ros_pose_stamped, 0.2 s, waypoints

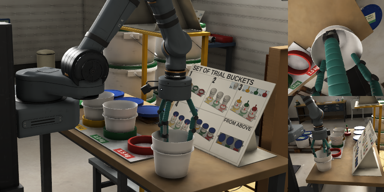R 422 -165 109, 0 0 -100, 0 -100 0, 101. Base. Camera -448 -1280 606, 55 80 -25, 83 -56 2
pose: {position: {x: 0.4225, y: -0.1652, z: 0.1090}, orientation: {x: 1.000, y: 0.000, z: -0.001, w: 0.000}}
gripper: {position: 0.1011}
base: {forward: 0.0000, left: 0.0000, turn_left: 0.000}

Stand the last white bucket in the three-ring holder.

pose: {position: {x: 0.4225, y: -0.1622, z: 0.1250}, orientation: {x: 1.000, y: 0.000, z: 0.000, w: 0.000}}
gripper: {position: 0.1009}
